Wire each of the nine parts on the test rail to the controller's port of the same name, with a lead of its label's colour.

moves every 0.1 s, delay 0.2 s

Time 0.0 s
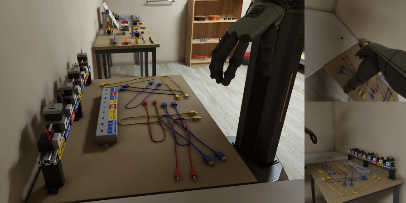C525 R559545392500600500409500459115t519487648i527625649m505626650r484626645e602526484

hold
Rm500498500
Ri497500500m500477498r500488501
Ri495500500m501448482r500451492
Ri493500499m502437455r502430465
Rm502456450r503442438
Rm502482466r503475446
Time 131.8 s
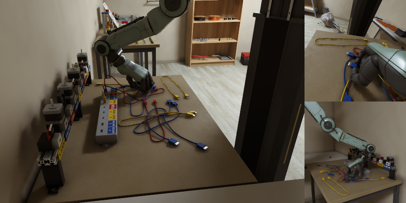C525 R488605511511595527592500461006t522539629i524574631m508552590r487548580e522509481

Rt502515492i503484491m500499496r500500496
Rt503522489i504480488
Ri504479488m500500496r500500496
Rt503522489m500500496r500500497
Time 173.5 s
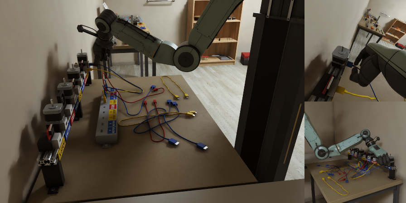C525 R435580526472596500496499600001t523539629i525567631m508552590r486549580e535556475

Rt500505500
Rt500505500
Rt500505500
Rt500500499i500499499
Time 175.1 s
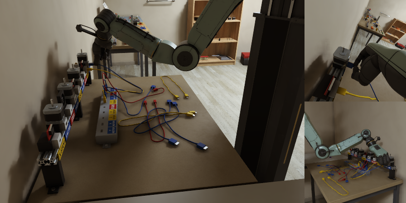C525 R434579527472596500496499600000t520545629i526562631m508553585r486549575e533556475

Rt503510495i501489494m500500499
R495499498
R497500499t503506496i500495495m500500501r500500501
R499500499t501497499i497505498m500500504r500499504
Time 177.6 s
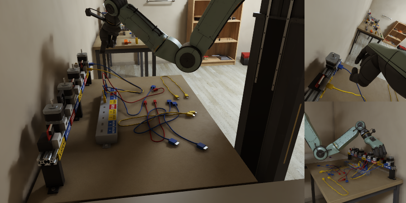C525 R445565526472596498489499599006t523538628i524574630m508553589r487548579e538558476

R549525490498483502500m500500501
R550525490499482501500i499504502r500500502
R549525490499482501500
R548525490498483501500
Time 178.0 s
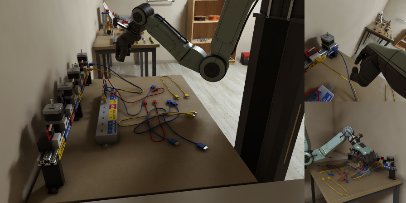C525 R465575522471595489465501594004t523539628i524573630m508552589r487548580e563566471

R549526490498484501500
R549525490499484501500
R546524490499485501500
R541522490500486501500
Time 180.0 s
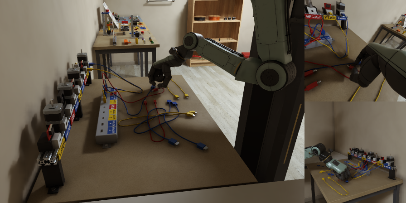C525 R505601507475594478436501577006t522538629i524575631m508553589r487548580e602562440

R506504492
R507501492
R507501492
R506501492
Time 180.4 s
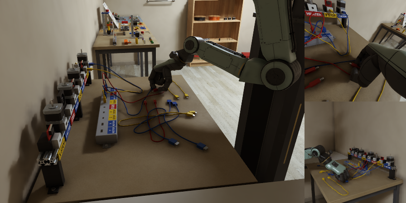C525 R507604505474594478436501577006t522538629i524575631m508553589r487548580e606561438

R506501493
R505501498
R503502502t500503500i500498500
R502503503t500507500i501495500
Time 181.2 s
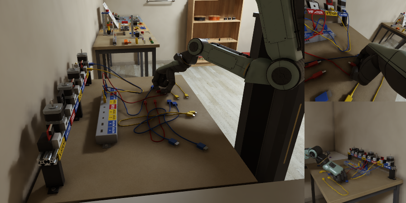C525 R510605503474594478436501577000t523543629i524571631m508553589r487548580e608559434

Rt503518488i504482488m500500496r500500496
Rt503520488i504481488m500500496
Rt503521488i504480488m500500496r500500496
Rm500500496
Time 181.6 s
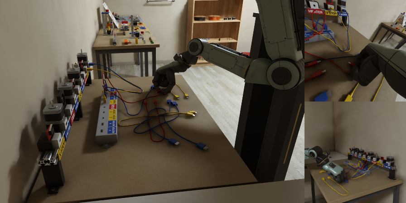C525 R510605503475594478436501577000t523544628i524569630m508553586r487548577e608559434

Rm500500496r500500497
Rm500500496r500501497
hold
Rm500500497r500501497
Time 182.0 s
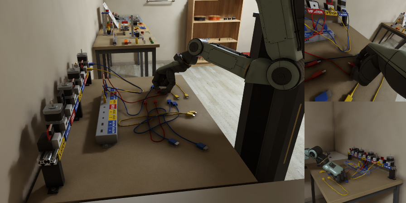C525 R510605503474594478436501577000t522544628i525569630m508553581r487549573e608559434

Rm500501497r500501497
hold
Rm500501498r500501498
R500499500
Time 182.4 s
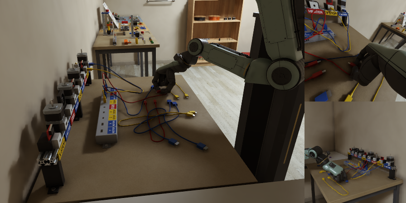C525 R510605503474594478436501577000t522544628i525569630m508553577r487550569e608559434

R498495500499501500500
R493489501498501500500
R484483502495501499500
R475480502492502498500
R465478502490503497500
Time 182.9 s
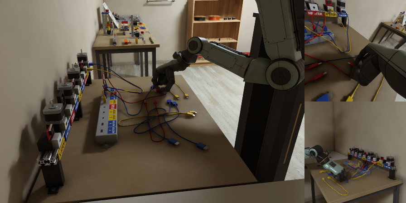C525 R509603503474594477437502577000t522544628i525569630m508554576r487551568e607560436

R458478501489505496500
R455478497492508496500
R454479493497511496500
R457481489501512498500
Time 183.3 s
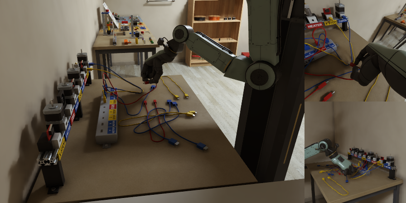C525 R495594503477591465441516579000t522544628i525569630m508554576r487551567e594566452

R461484487505513500500
R464485486507514500500
R463485485508514501500
R461487484508515501500
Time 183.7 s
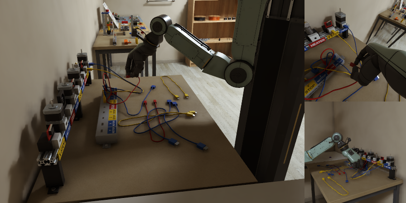C525 R476586499474592470458517589000t522544628i525569630m508554576r487551567e579568463

R460489483508516501500
R458490482508516501500
R460494484507513501500
R468500489504507501500
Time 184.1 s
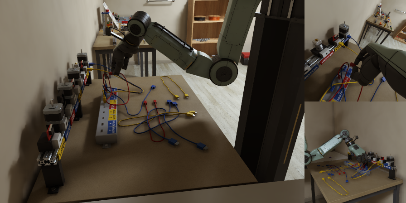C525 R458580492468594489480505598000t522544628i525569630m508554576r487551567e563566464

R478505494502503501500
R488504498
R495502500
R498501500500500500500
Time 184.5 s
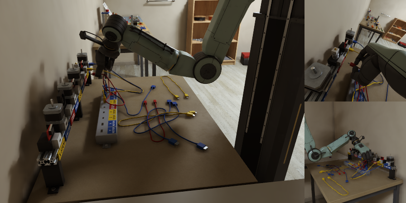C525 R444579487466594500493497600000t522544628i525569630m508554576r487551567e548563461

hold
hold
hold
hold
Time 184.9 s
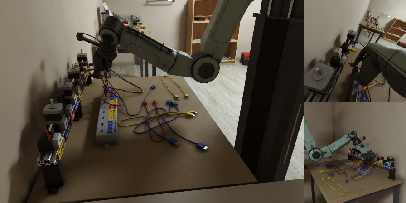C525 R442580487466594501494497600000t522544628i525569630m508554576r487551567e547562461

R496499500499498501500
R492499500498496501500
R492500500
R495500500
R497500500
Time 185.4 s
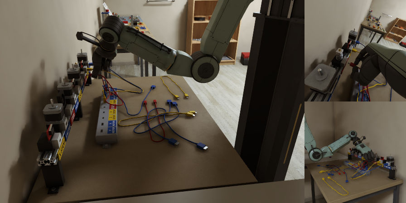C525 R441580487466594498491498600000t522544628i525569630m508554576r487551567e546562462

R498500500
R498500500
R498501500
R498501501
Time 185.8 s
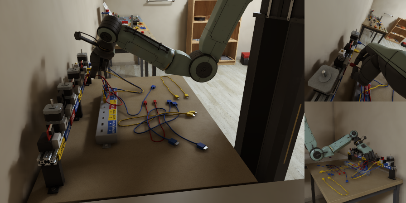C525 R439580487466594498490499599000t522544628i525569631m508554576r487551567e545562462

R498501501
R498500500t505521488i504480487r499501500
R497500499
R496500499
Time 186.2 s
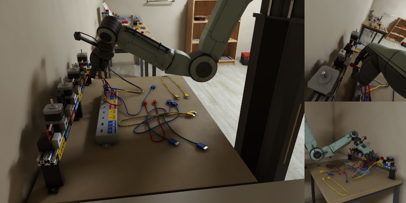C525 R438580487465594498490499599000t521544628i525569631m508554576r487551567e545561462

R495500499
hold
hold
hold
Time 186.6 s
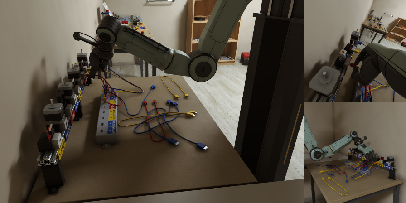C525 R438580487466594498490499600000t521544628i524569631m508554576r486552567e544561462

R495499499
R494499498
R492499497
R491499497
R491499497
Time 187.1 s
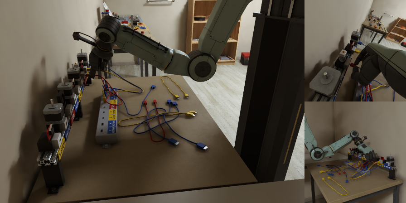C525 R438580487466594498490499600000t521544628i524569631m508554576r486552567e544561462

R491499497
R493500497
hold
hold
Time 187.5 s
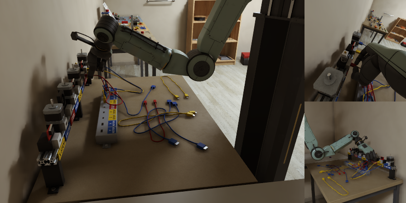C525 R436580487466594498491499600000t520544628i524569631m508554576r486552567e542561461

hold
R493500496
hold
R494500496t504516491i504484490
R497500497t501505497i501494497
R501501498t500499500i500499500
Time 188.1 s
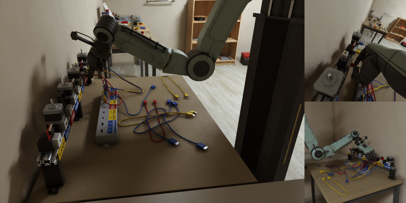C525 R436580487465594498491499600000t520545628i524569631m508554576r486552567e542560461

R502501499i500501500
R503500499t500498500
R503499499t500498500
R504495499t500496500i500502499
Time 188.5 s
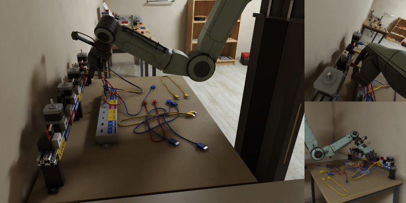C525 R437580486465594498490499599000t520544628i524571631m508554576r486552567e543561461

R506488500i500502499
R508480501i500502499
R509472501t501499500m500499505r500498504
R508468501t502499501m500499507r500499506
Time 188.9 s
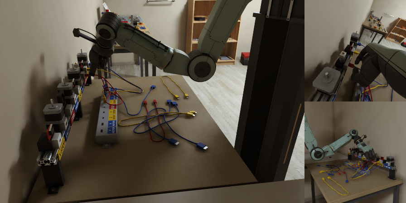C525 R439576486465594498490499599005t520540628i524573631m508554576r486552567e544561461

R506476500500500500500m500500507r501499506
R504486499i500499500m500500507r501499506
R502493499m500500506r500499505
R500496500m500499504r500499505
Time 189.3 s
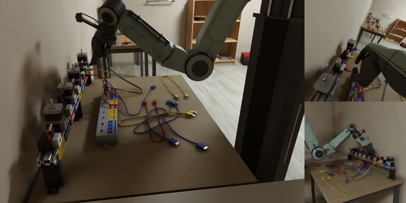C525 R442565487465594498490499599006t522539629i524574630m508553583r486550574e541560461

Rm500500502r500499503
Rm500500502
hold
hold
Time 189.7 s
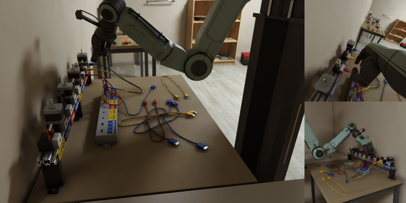C525 R442563487465594498490499599005t522539629i524574630m508552589r487548580e540560461

R500499500
R500494500e500496500
R500488500e500489500
R500482500e500482500
R501477500e499479500
R501473500e497478500
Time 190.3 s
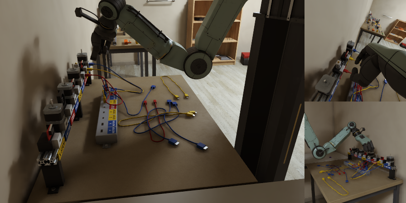C525 R442560487465594498490499599005t522539629i524574630m508552589r487548580e540558461

R500476500e498479500
R500480500e500480500
R500481500e500480500
R500481500e501480500
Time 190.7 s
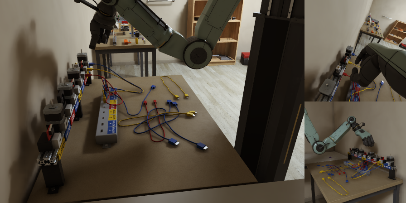C525 R442549487465594498490499599005t522539629i524574630m508552589r487548580e539548461

R500479500e500480500
R500481500e501480500
R500480500e501480500
R500480500e501480500
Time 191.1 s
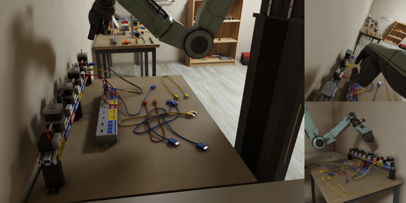C525 R442541487465594498490499599005t522539629i524574630m508552589r487548580e539539461

R500480500e501480500
R500480500e501480500
R500479500e500480500
R500481500e501481500
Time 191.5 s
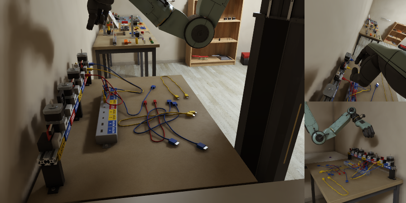C525 R442532487465594498490499599005t522539629i524574630m508552589r487548580e539530461

R500486500e504482500
R500493500e504488500
hold
hold
